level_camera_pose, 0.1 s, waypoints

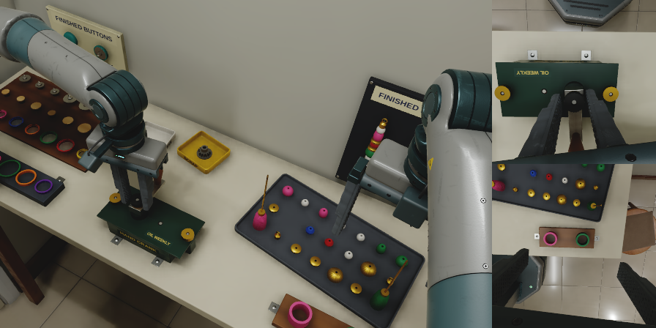R 230 529 312, 0 100 0, 83 0 -55, 128. L -163 728 524, 0 100 0, -95 0 31, 35. Camera 822, 5 76 65, 100 -7 0
R557632328500600500583500445128 L459682381500600500405500531035

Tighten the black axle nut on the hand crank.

L459682381500600500405500469036
